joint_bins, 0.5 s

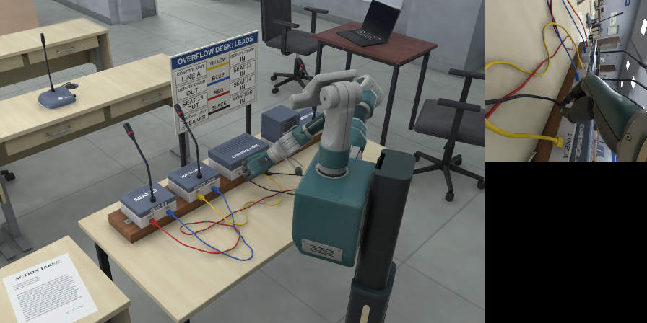R joints 11 102 -53 111 24 8 4, 433 -410 65, 56 -26 -79, 42 91 0, 0, tips 17 37 124, 17 51 126, 7 44 67, -10 41 60, -21 41 54. Torso joints 649. Base. Camera -131 993 1128, 32 -77 -55, -92 -39 0

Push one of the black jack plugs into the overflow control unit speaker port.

87 124 172 112 109 134 152 0 128 129 128 128 128 128 128 128 129 128 128 129 128 127 129 128 127 128 128
